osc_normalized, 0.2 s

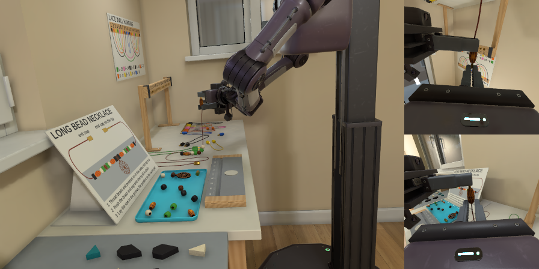R 443 -176 207, 71 71 0, 71 -71 -1, 13. L 442 -169 262, 71 -70 -1, 70 71 1, 3. Base. Camera 305 1141 417, 11 -96 -24, -99 -9 -8

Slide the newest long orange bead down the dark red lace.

[0.006, -0.006, -0.108, -0.054, 0.043, 0.000, 0.77, 0.000, 0.000, 0.000, 0.000, 0.000, 0.000, 1.00, 0.000, 0.000, 0.000]
